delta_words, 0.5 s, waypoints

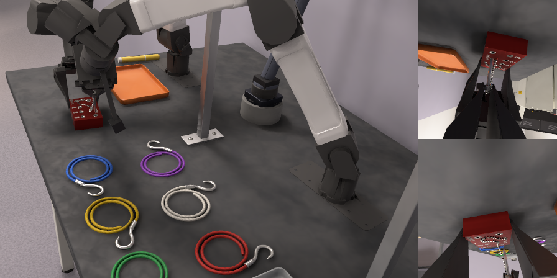R -252 495 878, 21 82 -54, 93 1 37, 60. L -205 432 807, -30 62 72, -93 0 -38, 11. Camera 1274, 5 55 84, 100 -9 0

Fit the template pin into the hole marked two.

R right 0 tipaway 0 close 5 L left 5 up 8 away 1 tipaway 0 close 5
